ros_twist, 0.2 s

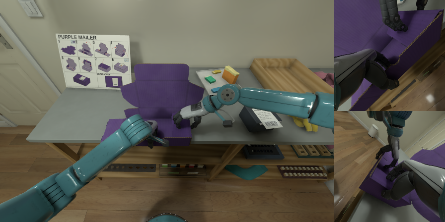R 482 -79 871, 2 11 -99, 11 99 11, 38, tips 12 20 124, 21 71 125, 4 75 125. L 447 61 820, -9 1 -100, -99 11 9, 48, tips 15 -16 124, 21 -77 125, 4 -81 124. Base. Head 0 49. Camera 151 0 1347, 66 0 -75, 0 -100 0

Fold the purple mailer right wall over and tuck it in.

right_twist: {linear: {x: -0.016, y: -0.005, z: -0.038}, angular: {x: -0.54, y: 0.02, z: 0.13}}
right_gripper: {position: 0.021}
right_thumb: {thumb_x: 0.002, thumb_y: 0.010, thumb_z: -0.001}
right_index: {index_x: -0.001, index_y: -0.007, index_z: -0.005}
right_middle: {middle_x: 0.000, middle_y: 0.000, middle_z: 0.000}
left_twist: {linear: {x: 0.000, y: 0.000, z: 0.000}, angular: {x: 0.00, y: 0.00, z: 0.00}}
left_gripper: {position: 0.050}
left_thumb: {thumb_x: 0.000, thumb_y: 0.000, thumb_z: 0.000}
left_index: {index_x: 0.000, index_y: 0.000, index_z: 0.000}
left_middle: {middle_x: 0.000, middle_y: 0.000, middle_z: 0.000}
cmd_vel: {linear: {x: 0.000, y: 0.000}, angular: {z: 0.00}}
head: {pan: 0.00, tilt: 0.00}
